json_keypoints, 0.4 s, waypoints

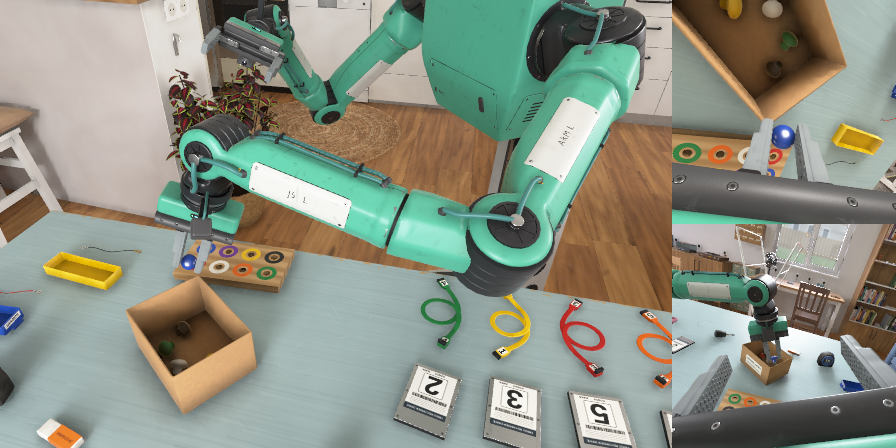R 573 -90 332, 49 87 -7, 81 -42 40, 110. L 736 181 122, 32 -15 -94, 85 -38 35, 23. Camera 736 787 589, -30 -76 -58, -93 38 -1
{"right": {"points": [514.0, -194.7, 340.6, 519.7, -62.7, 306.2, 625.5, -117.8, 357.8]}, "left": {"points": [698.5, 199.1, 233.9, 754.7, 172.6, 129.0, 718.3, 188.9, 114.1]}}

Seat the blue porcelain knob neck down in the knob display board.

{"right": {"points": [514.1, -194.7, 340.5, 519.8, -62.8, 306.2, 625.6, -117.9, 357.8]}, "left": {"points": [653.7, 118.7, 203.9, 727.0, 94.5, 110.5, 711.6, 121.7, 97.5]}}
